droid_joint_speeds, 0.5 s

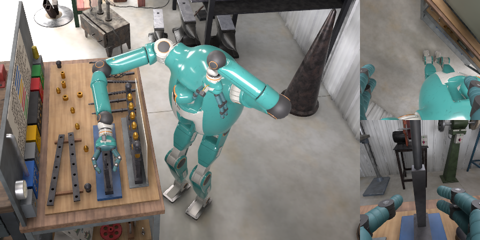R joints 77 52 -68 91 -131 15 -57, 655 -26 1011, 65 68 -32, 72 -69 0, 50, tips 0 -34 145, 12 33 146, -12 32 146. L joints 132 80 -65 112 -42 113 -15, 276 208 1275, 0 0 -100, 0 -100 0, 126, tips 0 75 145, 12 -74 147, -12 -74 147. Torso joints 472. Base. Camera 1304 800 2446, -55 -39 -73, -63 78 6

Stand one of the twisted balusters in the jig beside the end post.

[-0.13, 0.52, 0.20, 0.65, 0.08, 0.54, 0.45, 0.60, 0.000, 0.000, 0.000, 0.000, 0.000, 0.000, 0.000, 0.000, 0.000, -0.01, 0.00, 0.00, 0.00, 0.00, 0.00, 0.00, 0.00, 0.000, 0.000, 0.000, 0.000, 0.000, 0.000, 0.000, 0.000, 0.000, 0.001, 0.000, 0.000, 0.000]
